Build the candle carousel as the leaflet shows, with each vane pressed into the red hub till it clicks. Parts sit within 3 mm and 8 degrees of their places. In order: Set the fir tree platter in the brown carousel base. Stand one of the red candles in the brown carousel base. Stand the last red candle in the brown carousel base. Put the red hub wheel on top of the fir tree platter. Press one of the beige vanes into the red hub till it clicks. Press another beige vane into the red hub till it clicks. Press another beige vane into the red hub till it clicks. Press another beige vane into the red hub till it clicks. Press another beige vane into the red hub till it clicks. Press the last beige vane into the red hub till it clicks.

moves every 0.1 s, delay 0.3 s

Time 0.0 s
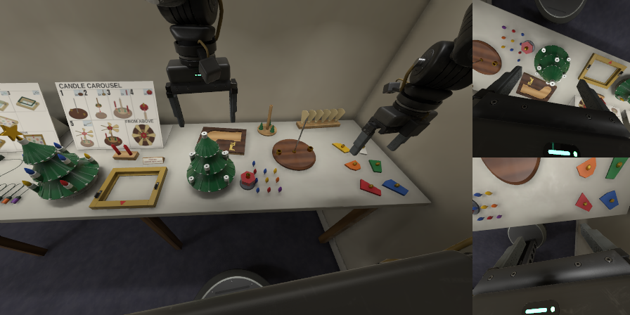C548 R597580328500600500599500515110e628491276 L483556329500600500401500485110e444471271

hold
R500497500 L500497500
R500490500e500491500 L500490500e500491500
R500481500e500482500 L500482500e500482500
R499475500e499476499 L499475499e500477499
R499475499e499477498 L499475499e500478498
R500477499e500479499 L500477500e500479499
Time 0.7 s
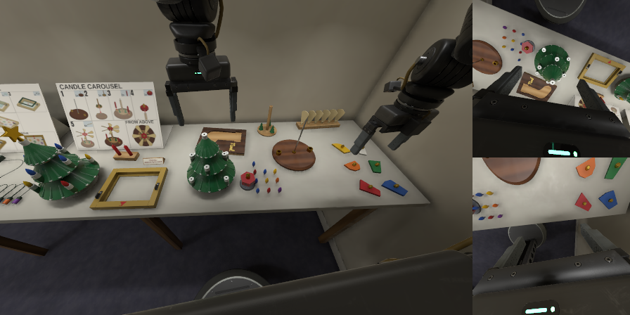C548 R597579328500600500599500515110e628491276 L483556329500600500401500485110e444471271

R500481500e501480501 L500481500e500479501
R500488500e502484503 L500488500e499482503
R500496500
hold
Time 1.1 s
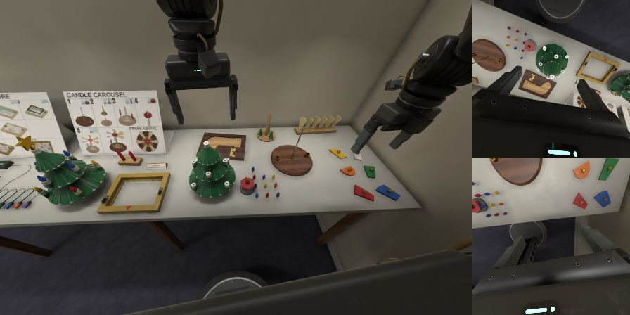C548 R597578328500600500599500515110e628490276 L483555329500600500401500485110e444470271

hold
hold
hold
R500499500
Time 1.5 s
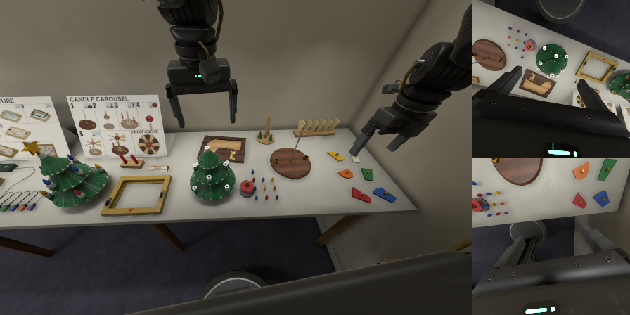C548 R597580328500600500599500515110e628491276 L483557329500600500401500485110e444471271

R501499501501499501500
R503499502502498502500
R505499503503497503500
R507498505505496504500e510505488
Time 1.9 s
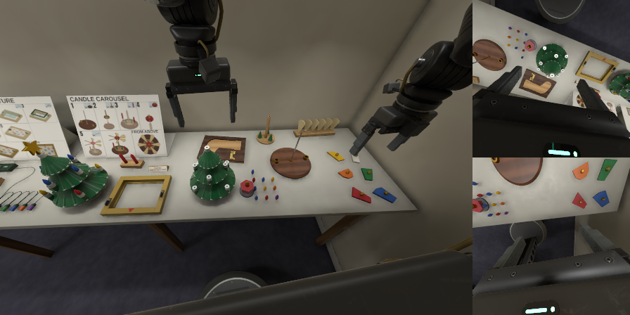C548 R597580328500600500599500515110e628491276 L483556329500600500401500485110e444471271

R508498507506494505500e512507485
R509498509508492507500e516511482
R511498510510491508500e520516479
R512498512512489508500e523520478
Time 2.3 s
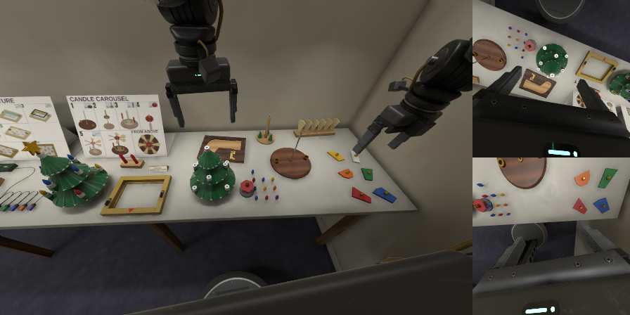C548 R600579330493600507597505522110e633494271 L483556329500600500401500485110e444471271

R512500514514487508500e523525478
R511501516516486508500e523530479
R509501518518485507500e524535480
R507502521520484506500e523538483
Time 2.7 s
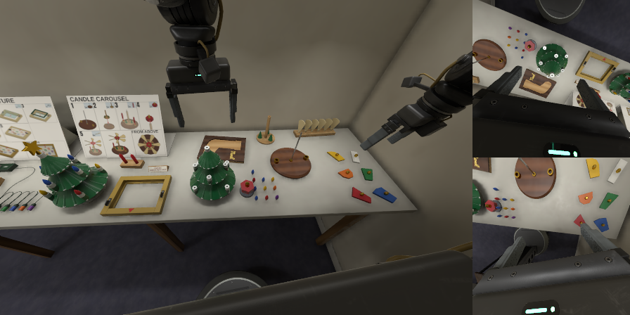C548 R605579336479596521592511539110e642502262 L483557329500600500401500485110e444471272

R505503524522483506500e521542486
R501504527523483505500e518546493
R496504530525483503500e515548499
R490503533527482501500e512551505
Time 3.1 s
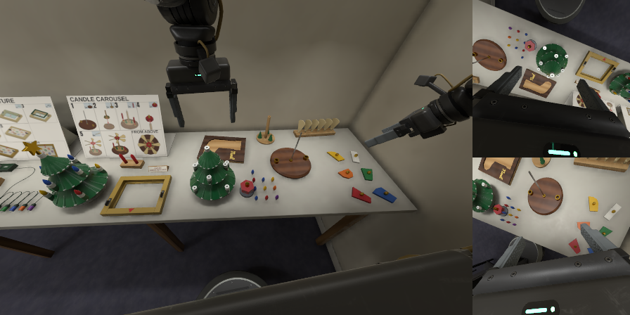C548 R608580344463584540578505562110e651518255 L483557329500600500401500485110e444471272

R484501535528482499500e507548512
R478499537528482497500e503544519
R472496540529482495500e499541526
R466492541530483494500e495539530
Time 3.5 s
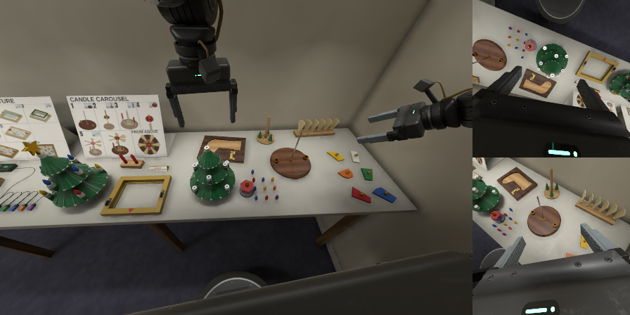C548 R605581358448564557560480578110e656539257 L483556329500600500401500485110e444471272

R461488540530484492500e492534534
R456484539531485490500e488524538
R453479537531486489500e485515541
R450476534530487488500e482510542
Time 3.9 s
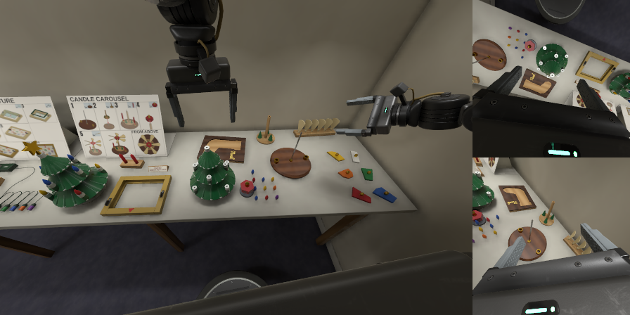C548 R591579375437543565536442573110e654556270 L483557329500600500401500485110e444471272

R449472531530488487500e480504542
R449470527529490487500e479499539
R450469523528491486500e479493535
R453469519526492486500e478489534
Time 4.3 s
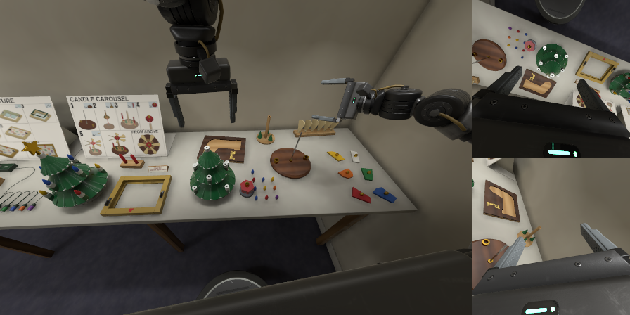C548 R570569390429525566510411545110e647561288 L483556329500600500401500485110e444471271

R456469515525493487500e479485530
R459470511523494488500e480485526
R464473509521496488500e482484522
R469476506518497489500e485484517
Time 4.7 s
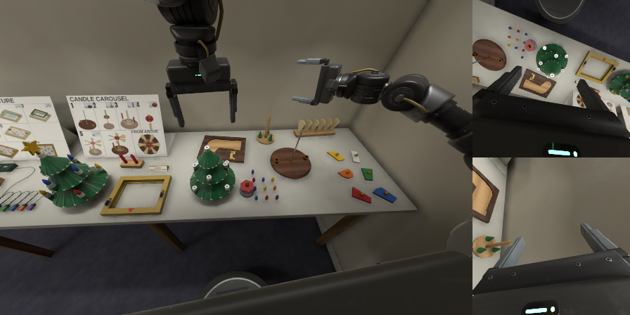C548 R550556399425514564488401507110e638556303 L483556329500600500401500485110e444471271

R474478505516497491500e486484514
R478482503513497492500e487488512
R484486502510498494500e491490508
R489490501507499496500e493493506
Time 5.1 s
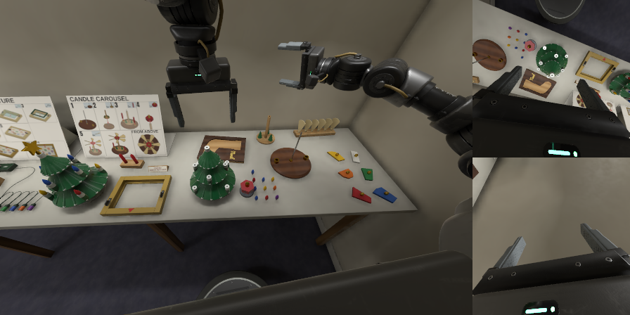C548 R536545402423509563472406479110e630549311 L483556329500600500401500485110e444471271

R494494500504500498500e498496502
hold
R500499500501500500500
R500500500
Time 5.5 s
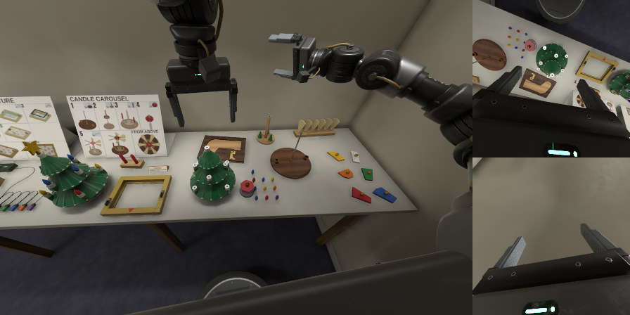C548 R531541403422507562466411468110e627547314 L483557329500600500401500485110e444471272

hold
hold
hold
R503513503502497494460 L487508505499494498460
R506526506504495488460 L474517510498487497460
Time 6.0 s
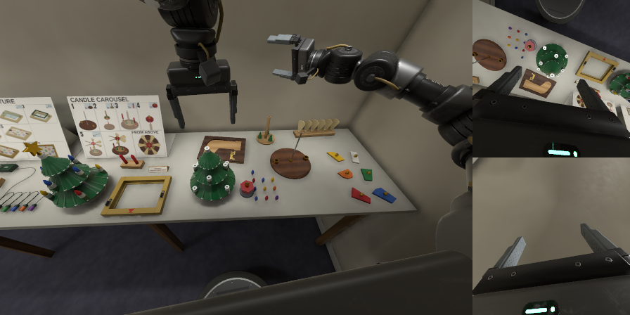C548 R531541403422507562466412467110e627547314 L483557329500600500401500485110e444471272

R506534509505494485460 L465523514498483496460
R505535510505493484460 L462525515498482496460e460517520
R507535509505493484460 L462525514498481495460e457521520
R508534508506493485461e494496505 L462525513498481495462e455523520
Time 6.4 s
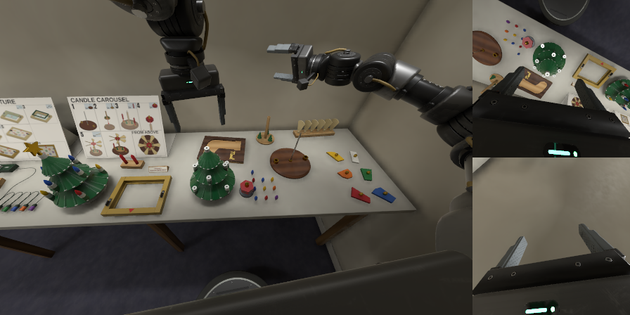C548 R532548404420513559458417462096e627547314 L476562332503600498404502473093e439473275

R508533507506493485500 L462524514498481496500e457523518
R508534508506494484500 L463524514498482496500e458526517
R508534509506494484500 L463524515498482496500e457530515
R508535509505493484500 L463524515498481496500e459531513
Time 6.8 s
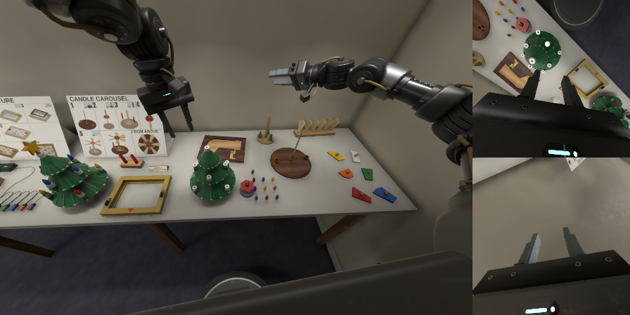C548 R536564408419528552444434449035e624546317 L458573339512599497417508445033e417482285

R509535508505493484500 L462525515498481496500e463529509
R508534508505494484500 L463525514498482496500e465530507
R509534508506494484500 L463524514498481495500e467530505
R509534509506493484500 L463524515498481495500e469531503
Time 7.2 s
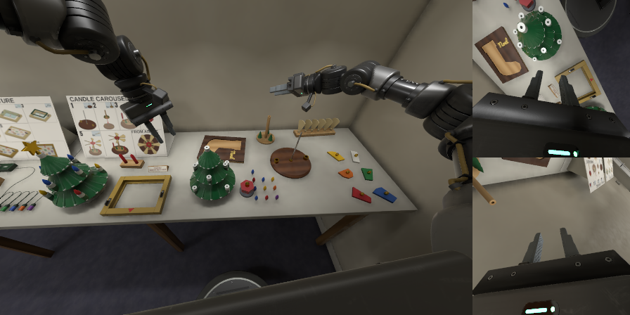C548 R539579412423543547437453439035e619544320 L443583345519598498436510424033e400495291

R509534509505493485500 L463524515498482496500e472532503
R510534509505494484500 L463525515498482496500
R509534509506494484500 L463524515498481496500
R510533509506494484500 L462524515498481496500
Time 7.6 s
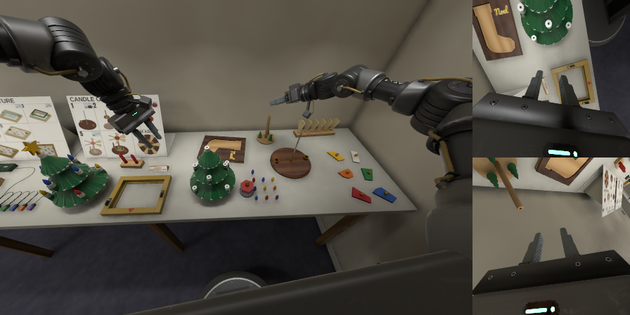C548 R543594416430556543435473429035e612544324 L427594352526597500460511409033e386509293

R509531508505494486500 L463524515498482495500
R508526507504495488500 L463524515498482495500e484531501
R505516505503497492500 L462525516498481496500e486532501
L462525516498481496500
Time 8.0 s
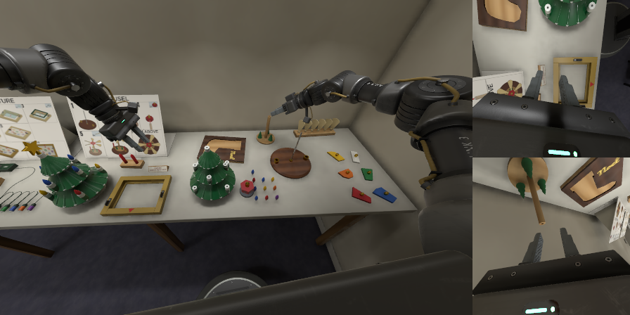C548 R547608420440568542438494422035e605545329 L411604358531595505487510401033e378520293

L463524515498481496500
L463523515498481496500
L463523515498482496500
L463524516498482496500
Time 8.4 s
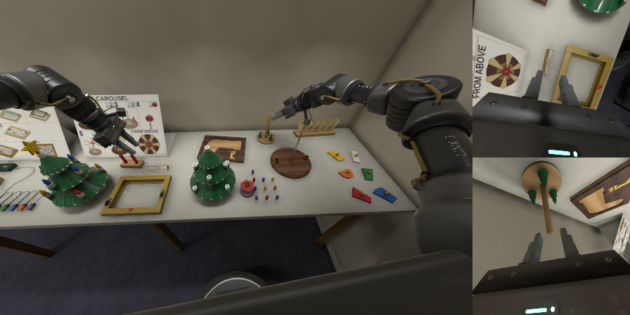C548 R549612421443571543440500420035e603546330 L395615365536593511515506401033e374532294

L467522514499484497500
L473517511499487497500
R500500499 L485509506500492499500
hold
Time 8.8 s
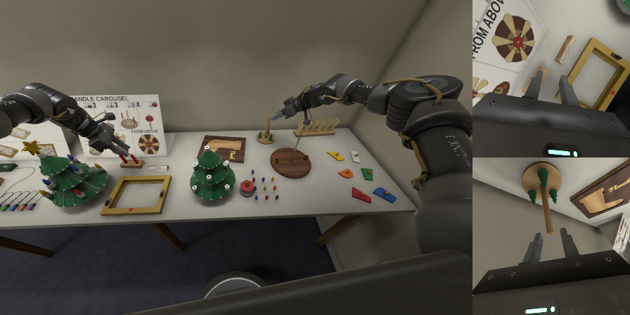C548 R549612421443571543440500420035e603545330 L379625371537591517540501408033e376544298

hold
hold
hold
hold
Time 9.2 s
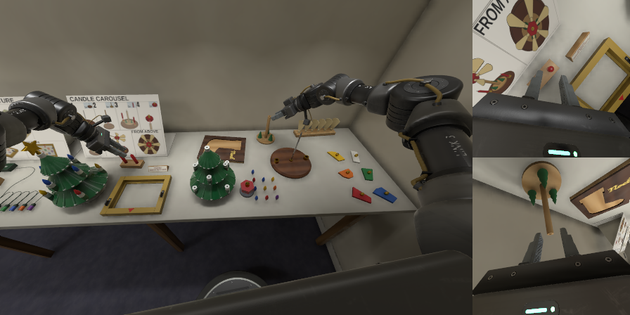C548 R548612421443571543440500420035e603546330 L375627373537591520547500412033e377547299

R496508506 L503510502
R492516511 L507521505499501499500
R486522514 L510528507
R483523515499500500500 L511529507500500500500
R483521513 L510527506
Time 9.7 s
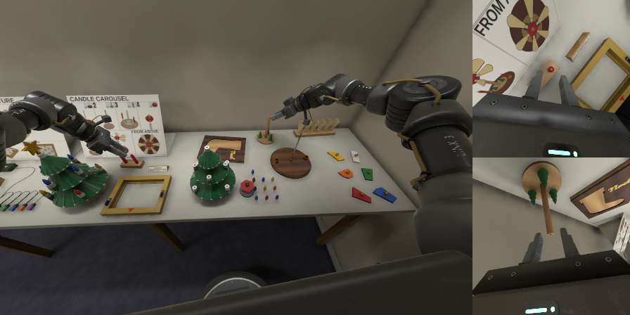C548 R548613422443570543440500420035e601547331 L376628373537591520546501411033e378548300

R485516510 L509522504
R491510505 L506513502
hold
L501500500
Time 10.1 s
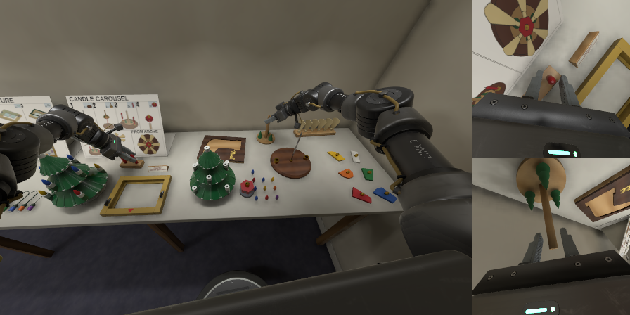C548 R541623428443571541440499420035e586557335 L381642376538591519546499411033e384560304

hold
hold
R500500500500500500465 L499500500500500500466
hold
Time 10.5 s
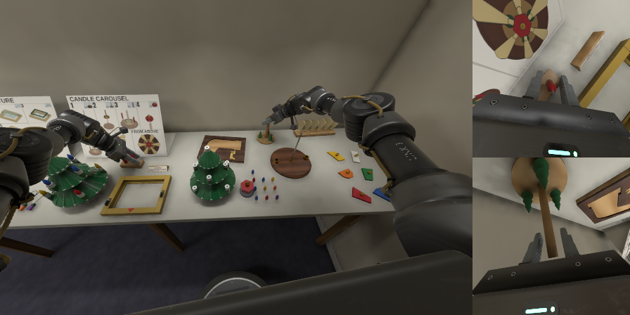C548 R539625429443571542440499420035e585558336 L382644376538591519546500411033e384560304

R500500500
hold
hold
hold
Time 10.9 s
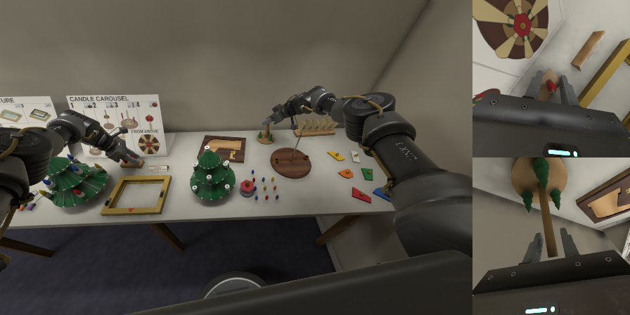C548 R539625429443571542440499420027e585558336 L382644376538591519546500411024e385560304

R500497500 L500498500
R500485500 L500490500
R500470500 L500480500
R501457498 L500473499
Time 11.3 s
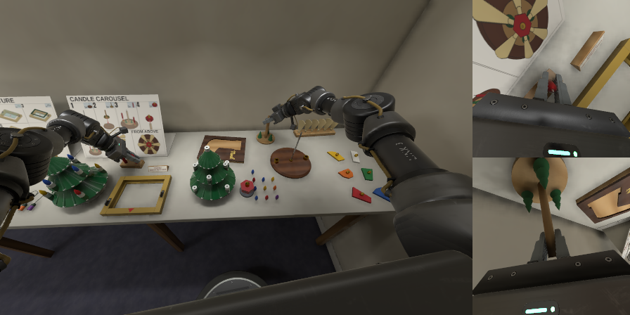C548 R539625429443571542440499420015e585558336 L382644376538591519546500411013e385560304

R501451496 L500470499
R502448494 L500474499
R503447492 L500480499
R503446491 L500489500
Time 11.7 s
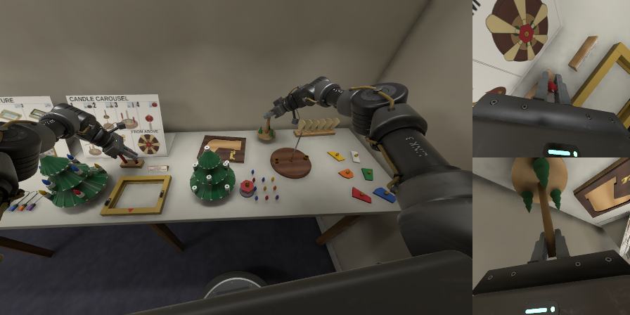C548 R539611429443571542440499420015e589546335 L382635377538591519546500411013e382552303

R502446490 L500496500
R503446487
R503448483
R506453476500500500500
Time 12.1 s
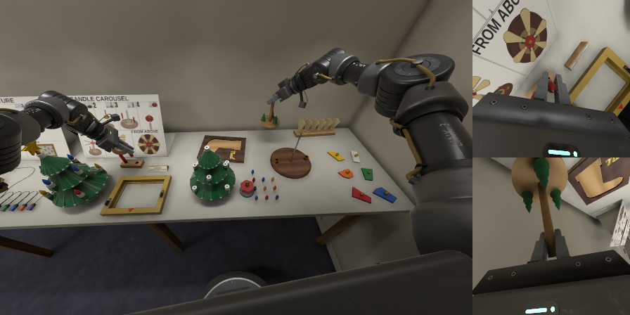C548 R541589426443571542440499420015e593532331 L382628377538591519546500411013e381549302

R508457468
R511467460
R512477453
R513489449
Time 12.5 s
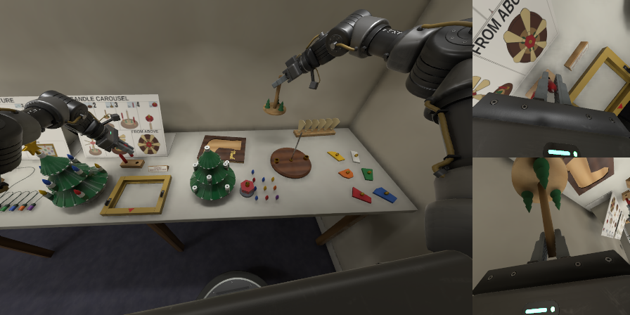C548 R543568417444571542440500420015e602519323 L382628376538591519546500411013e382549302

R513496447e542497467
R513502447499500500500e539501467
R513507447e537508469
R511515452e534514472
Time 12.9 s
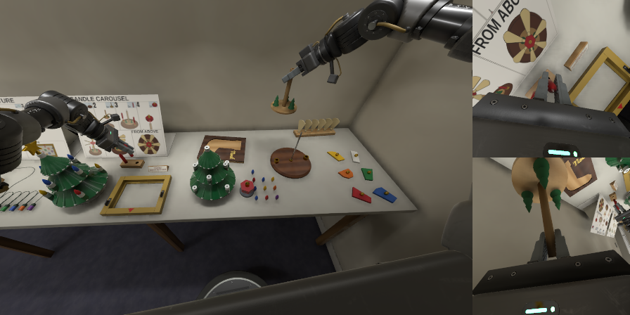C548 R547559397444571543440500420015e620515310 L382628377538591519546500411013e382549302

R510522459e528517477
R508525469e521517483
R505520479e514513489
R501511490
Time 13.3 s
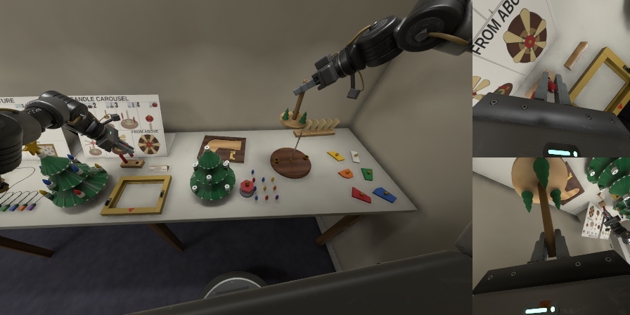C548 R552564376444571543439500421015e634520298 L382628377538591519546500411013e381549303

R500503497
hold
hold
R500500500
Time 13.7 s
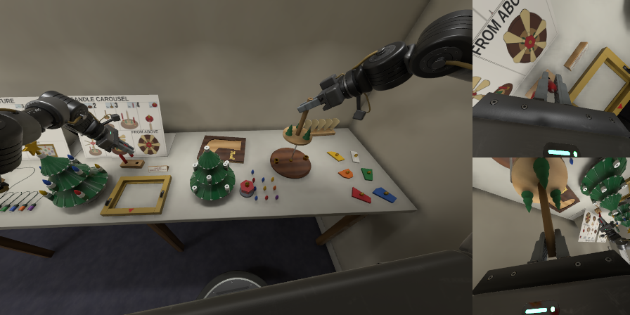C548 R554570369444571542439499420015e638524295 L381629377538591519546500411013e381549302

hold
hold
hold
R508501511500499500500
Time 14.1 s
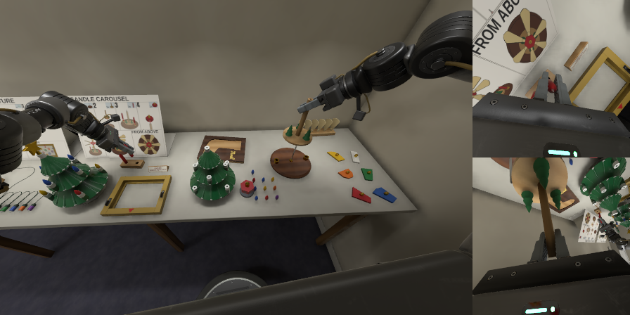C548 R554571369444571542440499420015e638524295 L382629377538591519546500411013e381549302

R517502521500498500500
R522504528500497501500
R521504527500497501500
R515505519501497500500
R509506511
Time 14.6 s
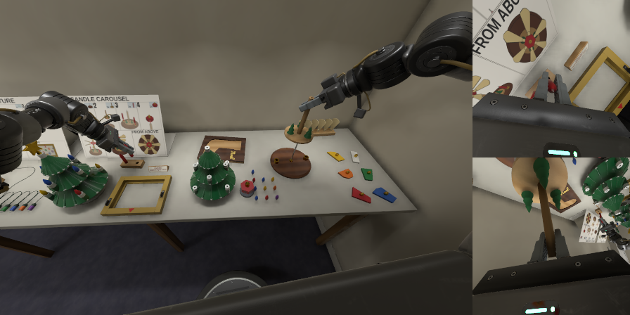C548 R559571374443571541441499419015e637525297 L382629377538591519546500411013e382549303

R503508504
R501509500
R500510500
R500510500
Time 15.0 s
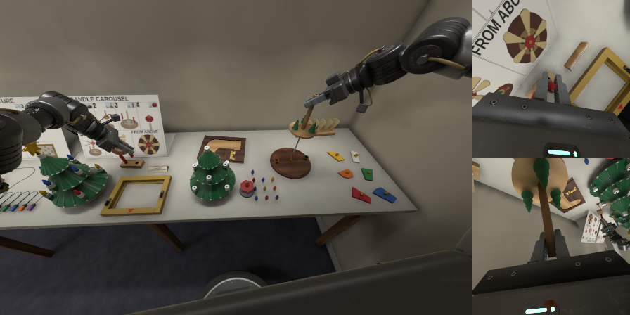C548 R564574382441571539444499417015e636526299 L382629377538591519546500411013e381549302

R500506500500500500500
hold
hold
hold
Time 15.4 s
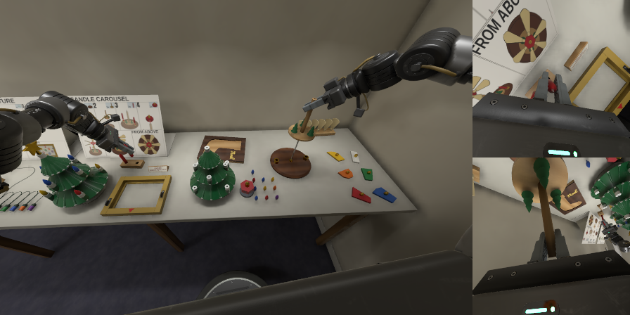C548 R564578382441571539444499417015e637528299 L382629377538591519546500411013e381549302

hold
R500514500
R500529500e501509502
R501538500
R501540500
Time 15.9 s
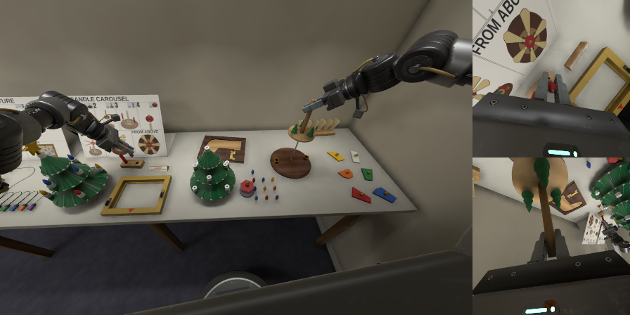C548 R564580382441571539444499417015e637529299 L382629377538591519546500411013e382549303

R500541500
R500541500
R500540500
R500539500
